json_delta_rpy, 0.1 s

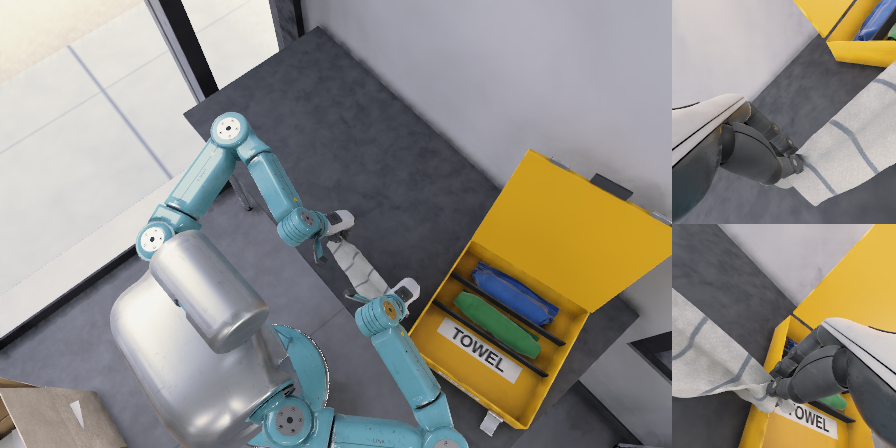R 448 -173 199, 0 0 -100, 100 5 0, 0, tips 15 38 126, 21 52 126, 4 52 126. L 441 54 198, 0 0 -100, -100 1 0, 0, tips 17 -36 125, 21 -51 126, 3 -48 126. Base. Camera 191 -317 1339, 21 33 -92, 78 -62 -4

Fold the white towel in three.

{"right": {"position": {"x": -4.0, "y": -8.1, "z": 5.2}, "rotation": {"roll": -0.3, "pitch": 0.2, "yaw": 0.4}}, "left": {"position": {"x": -5.2, "y": -7.8, "z": 4.9}, "rotation": {"roll": 0.0, "pitch": 0.0, "yaw": 0.6}}}
